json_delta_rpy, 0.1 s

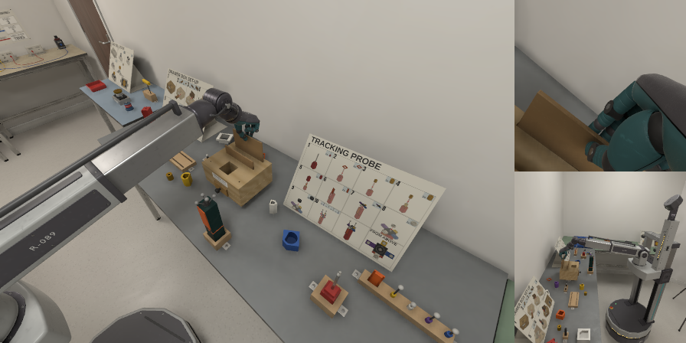R 841 -233 228, 1 -2 -100, 95 -30 1, 1, tips 15 39 122, 23 56 121, 6 55 123, -8 29 66, -17 31 58. Base. Camera 202 -598 756, 63 33 -70, 41 -91 -6

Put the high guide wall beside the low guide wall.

{"arm": {"position": {"x": -0.6, "y": -0.7, "z": -2.3}, "rotation": {"roll": 0.4, "pitch": -0.4, "yaw": 0.0}, "grip": 0.00}}
